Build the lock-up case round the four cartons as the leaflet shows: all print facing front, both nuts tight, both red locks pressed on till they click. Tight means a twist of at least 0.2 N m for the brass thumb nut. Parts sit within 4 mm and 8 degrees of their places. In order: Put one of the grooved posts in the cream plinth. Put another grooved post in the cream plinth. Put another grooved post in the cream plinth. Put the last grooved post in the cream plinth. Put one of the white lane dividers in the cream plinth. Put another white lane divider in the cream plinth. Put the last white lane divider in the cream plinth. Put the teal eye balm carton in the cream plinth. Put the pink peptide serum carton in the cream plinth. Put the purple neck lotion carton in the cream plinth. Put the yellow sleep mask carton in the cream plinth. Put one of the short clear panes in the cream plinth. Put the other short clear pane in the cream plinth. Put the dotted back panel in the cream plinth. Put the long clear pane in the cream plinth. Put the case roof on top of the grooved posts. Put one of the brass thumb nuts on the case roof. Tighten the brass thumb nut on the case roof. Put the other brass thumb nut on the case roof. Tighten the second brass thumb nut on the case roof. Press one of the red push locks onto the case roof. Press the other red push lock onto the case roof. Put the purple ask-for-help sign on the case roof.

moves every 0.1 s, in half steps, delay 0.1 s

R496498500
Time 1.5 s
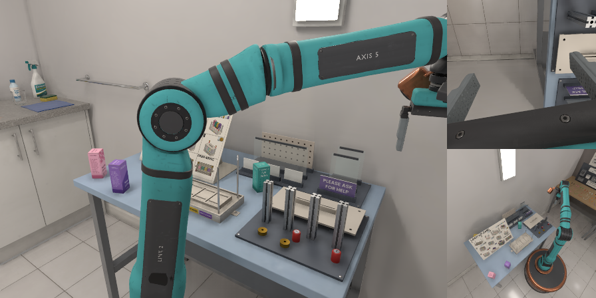C522 R609562398500600500409500541110

B503505500
B509516500
R496496502 B515528500
B518534500
B516530500
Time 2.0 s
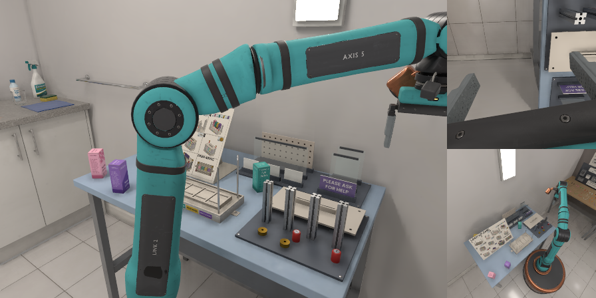C522 R604562405500600500409500541110

B509517500
hold
hold
hold
hold
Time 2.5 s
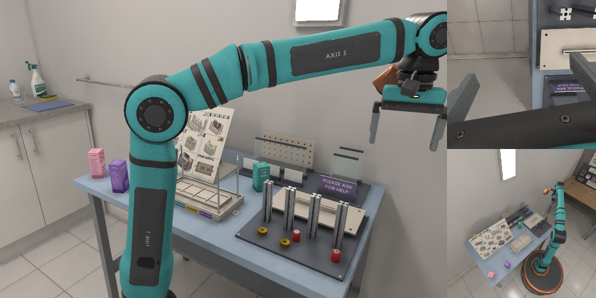C522 R600562410500600500409500541110

hold
hold
hold
R484496505500502500460
R467496514500502500460
R438502530500504500460
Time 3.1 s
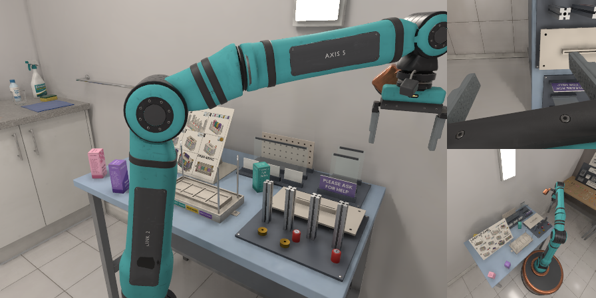C522 R599562411500600500409500541087

R413510542500506500470
R390522554500508500500
R375530561500510498500
R369538565502512498500
R367542567502512500500
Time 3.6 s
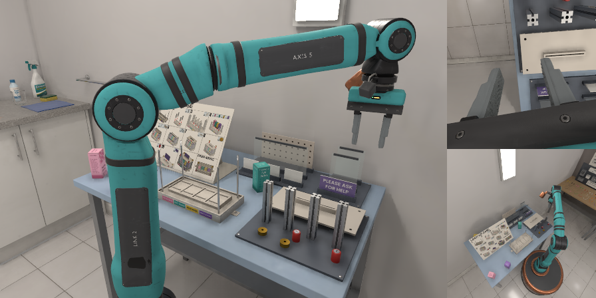C522 R580566421500600499411500546046

R367546565502512500500
R369550565502510500500
R369554563502510500500
R373558563502510500500
R382564558502510500500
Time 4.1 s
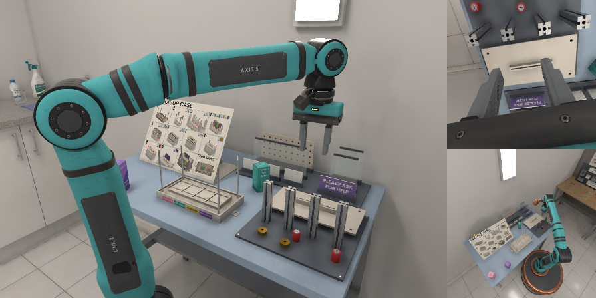C522 R555575434501600500415501552046

R394566553502508500500
R415564540502506500500
R436560532502504502500
R461550519502504502500
R477538510
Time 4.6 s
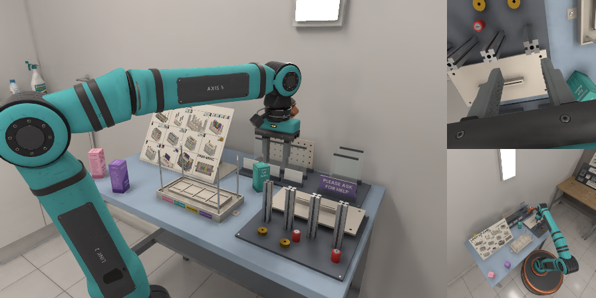C522 R535589444501600500418501557046

R490522503
R496510500500500500500
hold
hold
hold
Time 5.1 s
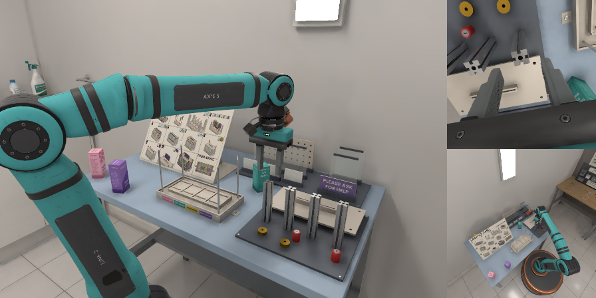C522 R532594446500600500418500558046

hold
hold
R498496498
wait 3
R498516496
R498536494
R498558494
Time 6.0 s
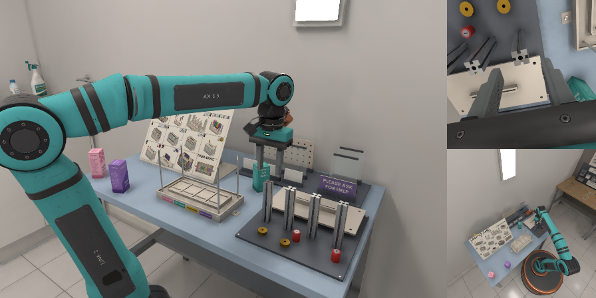C522 R532595446500600500418500558046

R500570496
R500574498
R498570498
R498556498
R498540498
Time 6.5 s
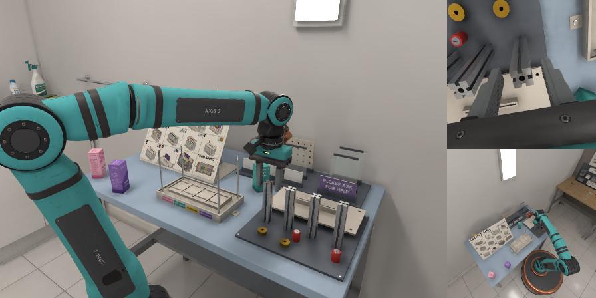C522 R532609445500600500418500558046

R498522498
hold
hold
R500498498500500500460
R500498498500500500460
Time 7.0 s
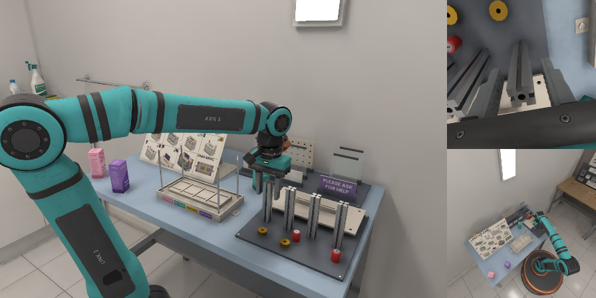C522 R532614445500600500418500558046

R500498498500500500460
R498498500502500500477
hold
hold
hold
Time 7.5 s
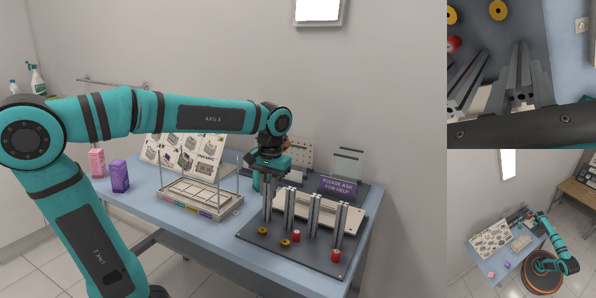C522 R532614445500600500418500558022

R500482498
R498466498
R498452498500498498500
R492448501500496498500
R475440508500488500500
